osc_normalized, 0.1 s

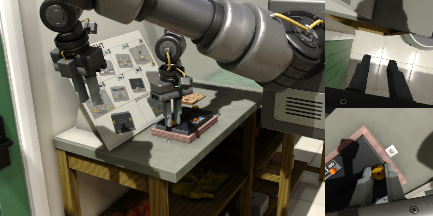R 427 71 48, 0 -1 -100, 34 94 0, 19. L 474 329 186, 2 -26 -97, -100 -5 0, 27. Base. Camera -169 944 486, 55 -76 -35, -82 -58 -3

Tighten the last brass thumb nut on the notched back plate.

[0.000, 0.000, 0.000, 0.007, 0.000, -0.325, 0.74, 0.000, 0.000, 0.000, 0.000, 0.000, 0.000, 0.51, 0.000, 0.000, 0.000]
